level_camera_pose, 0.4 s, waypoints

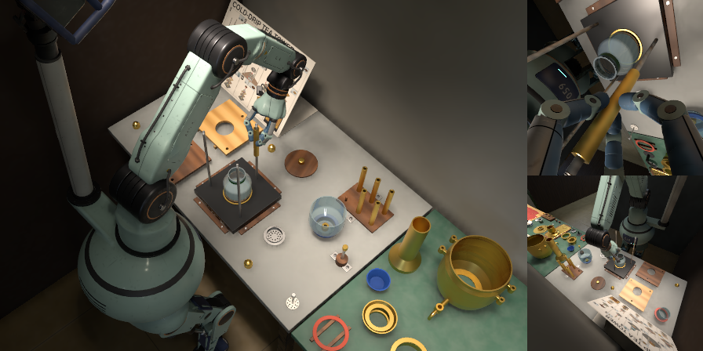R -10 1305 1008, -34 85 -40, 94 26 -24, 13, tips 0 -16 147, 12 6 145, -13 5 146. Base. Camera 2256, 0 83 56, 100 -1 0
R498826502466585460594526476013t500500500i500500500m500500500 B500500500

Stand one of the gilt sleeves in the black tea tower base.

R497847502463582457593529475000t500512494i494493496m510492494
